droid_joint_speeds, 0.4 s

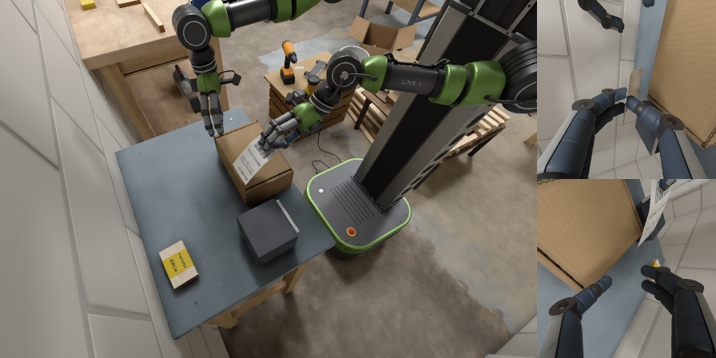R joints 5 27 59 8 -92 -71, 640 -153 154, 19 70 -69, 37 60 71, 39, tips 0 -29 146, 12 28 147, -12 28 147. L joints -41 1 89 -22 -67 46, 558 -27 178, 94 2 -34, -34 0 -94, 0, tips 0 6 145, 12 -6 147, -12 -7 146. Torso joints 816. Base. Camera 753 319 662, -26 -46 -85, -88 48 2

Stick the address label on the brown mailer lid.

[0.03, 0.09, -0.26, 0.28, -0.08, 0.53, 0.69, 0.000, 0.000, 0.000, 0.000, 0.000, 0.000, 0.000, 0.000, 0.000, -0.18, 0.18, -0.33, -0.08, 0.05, 0.27, 1.00, 0.000, 0.000, 0.000, 0.000, 0.000, 0.000, 0.000, 0.000, 0.000, 0.000, 0.000, 0.000, 0.000]
